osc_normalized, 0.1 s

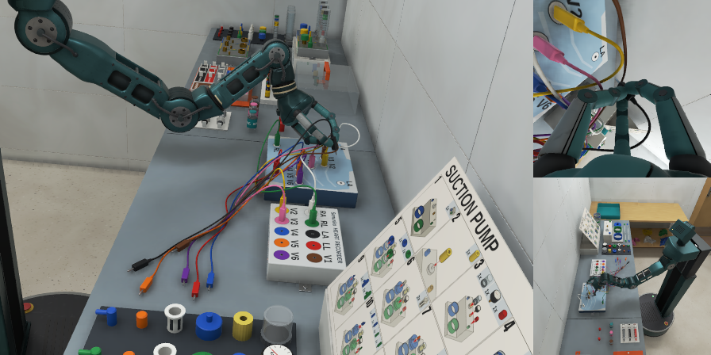R 705 -128 142, 59 -65 -48, 25 -42 87, 1, tips 0 -1 148, 12 7 151, -11 6 151. Base. Camera 242 -1289 705, 23 85 -48, 97 -22 9

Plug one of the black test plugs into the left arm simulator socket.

[0.021, -0.018, -0.028, -0.031, 0.112, 0.011, 0.86, 0.000, 0.000, 0.000, 0.000, 0.000, 0.000, 0.000, 0.000, 0.000, 0.000, 0.000, 0.000]
